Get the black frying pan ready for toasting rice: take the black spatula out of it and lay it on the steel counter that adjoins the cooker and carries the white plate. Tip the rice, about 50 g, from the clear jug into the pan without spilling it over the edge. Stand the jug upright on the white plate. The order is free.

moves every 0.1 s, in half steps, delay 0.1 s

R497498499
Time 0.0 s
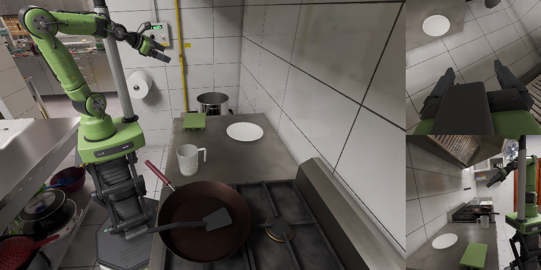C533 R450549507572550548465466587094e362506435

R499498498
R503498496501504502500
R511500491502508503500
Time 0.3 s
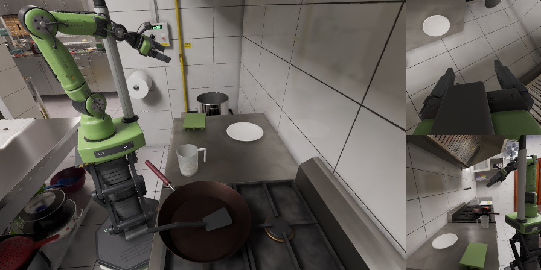C533 R450549507572550548466466587094e362506436

R522502486503514505500
R534504479504518507500e504494532
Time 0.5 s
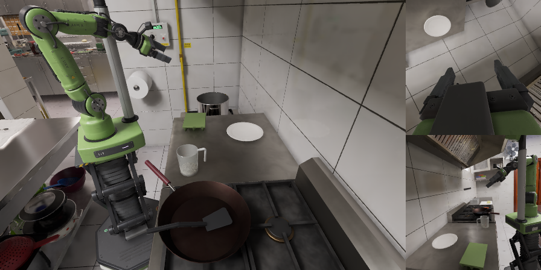C533 R453549506573551545471464589094e363506437

R543508471506524510500e507492542
R553512463508530514500e517492546
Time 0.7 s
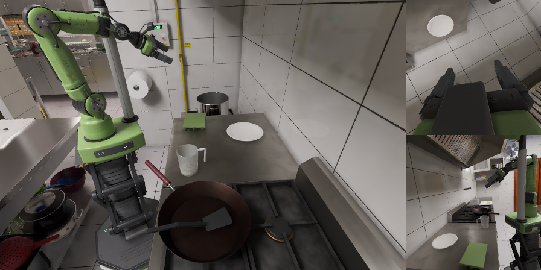C533 R457550504575552541477462590094e363505442

R560516455509534516500e526494547
R569520443512540516500e535496549
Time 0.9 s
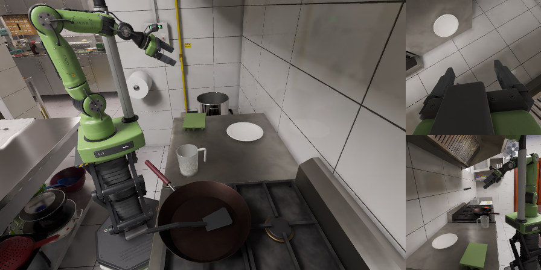C533 R463551500576556534490459591094e366504447

R575526430512544516500e545498548
R579532417514548517500
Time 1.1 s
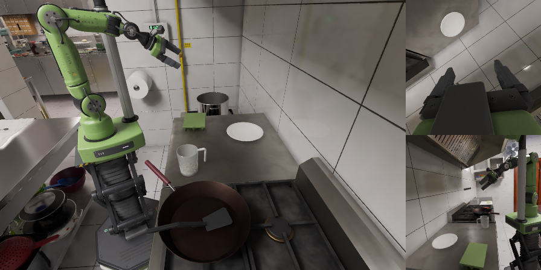C533 R471554494577559525506455589094e370504452

R580540402518552520500
R581546386520556519500
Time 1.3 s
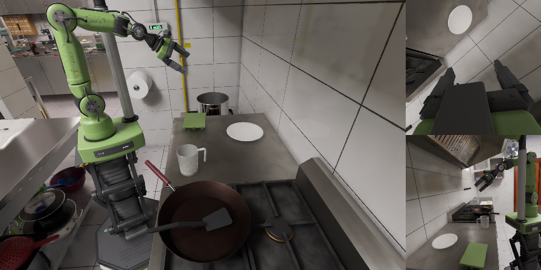C533 R479558485576563514525451584094e377504456

R575554368522560520500e586518514
R568562352524564519500e593522494
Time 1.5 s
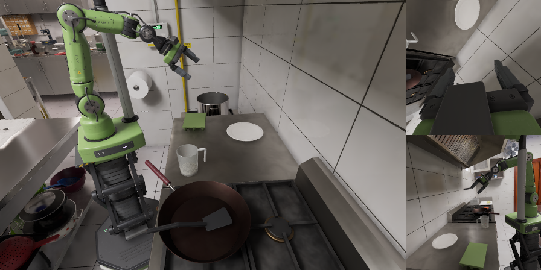C533 R490565469572570501550448569094e386506459

R558570337526566518500e595528477
R545574326528566517500e592534464
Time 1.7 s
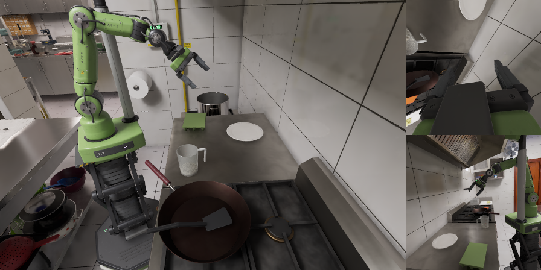C533 R496570457567574494564446555094e396509457

R528580317528568514500e587540447
R510582313529568511500e578544431
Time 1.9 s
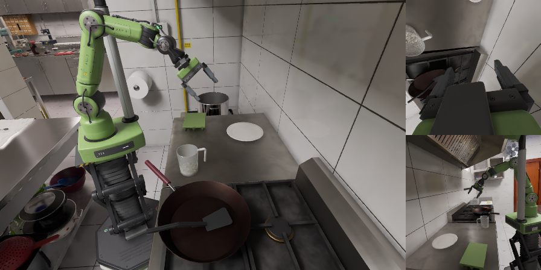C533 R500579438560579486578446531094e406513451

R491584312529568511500e567548419
R472586316530566508500e555552410
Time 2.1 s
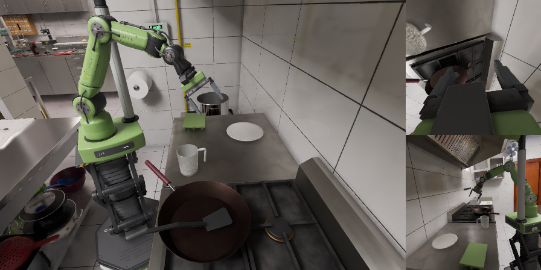C533 R502588418552583481585448505094e413518443

R457584325529566507500e538554405
R444582334528562505500
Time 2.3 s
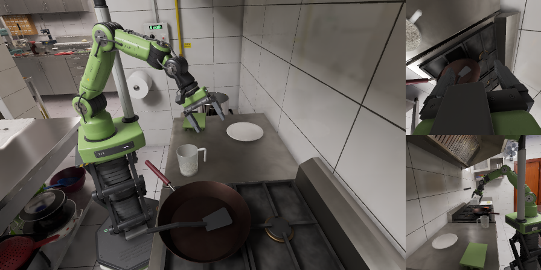C533 R499598399544587479585452478094e417524433

R433578347525560504500
R424574361524556502500
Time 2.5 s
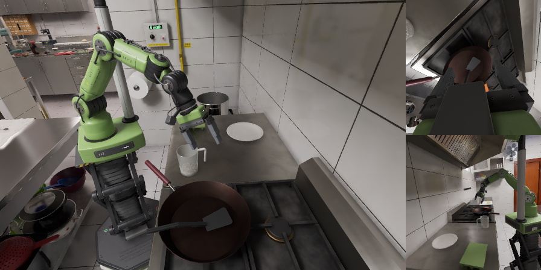C533 R493607382537590479578457455094e419530422

R424566380521552500500
R423560396518546499500
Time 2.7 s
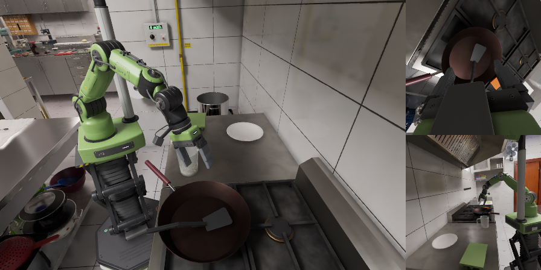C533 R485615367532593480568463436094e418535413

R429550414516540500500
R434542432513534499500
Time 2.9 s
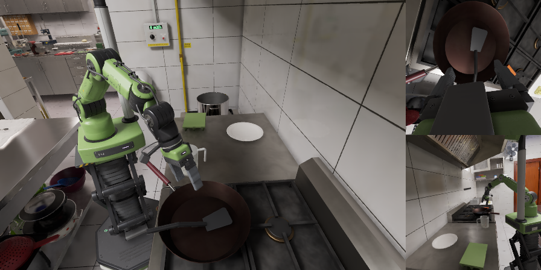C533 R478621357529594481556467424094e416539406

R446534448511528499500
R458524462509520500500
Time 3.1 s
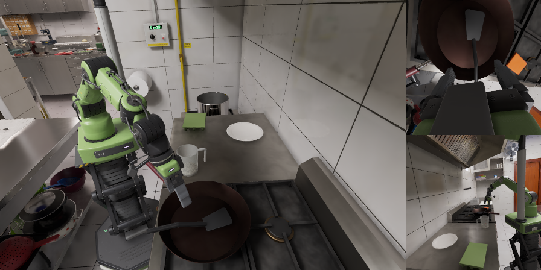C533 R470626349526595483545472415094e414542402

R471516477506512499500
R482506489502506499500
